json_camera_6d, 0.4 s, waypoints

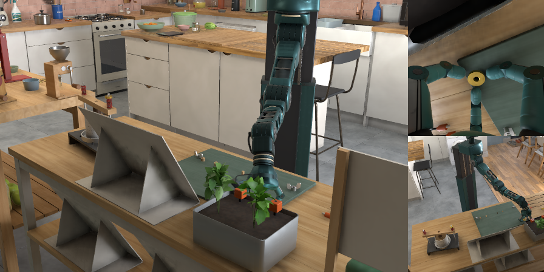R 171 233 1420, 0 94 35, 9 -34 94, 38, tips 0 -27 137, 23 13 136, -23 14 136. Base. Camera 713, 0 -94 -34
{"arm": {"position": [0.171, 0.233, 1.420], "rotation": [-0.996, -0.031, 0.081, 0.087, -0.344, 0.935], "gripper": 0.038, "thumb": [0.000, -0.027, 0.137], "index": [0.023, 0.013, 0.136], "middle": [-0.023, 0.014, 0.136]}, "base": [0.000, 0.000, 0.000]}

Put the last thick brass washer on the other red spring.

{"arm": {"position": [0.171, 0.235, 1.421], "rotation": [-0.996, -0.032, 0.081, 0.087, -0.341, 0.936], "gripper": 0.030, "thumb": [0.000, -0.022, 0.136], "index": [0.019, 0.011, 0.136], "middle": [-0.019, 0.011, 0.136]}, "base": [0.000, 0.000, 0.000]}
